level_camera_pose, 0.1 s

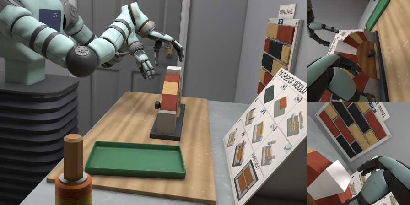R 64 163 1121, 24 96 -15, 96 -25 -8, 74, tips 13 -4 104, 18 82 106, 3 82 105. L -8 261 1305, 39 92 -5, -38 21 90, 53, tips 13 -7 105, 18 -71 105, 3 -73 106. Base. Camera 1268, 2 27 96, 100 -6 0
R516541530524596485596475492074t500500500i500500500m500500500 L498565576539592495462521590053t500500500i500500500m500500500 B500500500

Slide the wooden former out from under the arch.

R508539520530595494595470491073 L499568568546589498474516595036t500487499i499509499m500506499
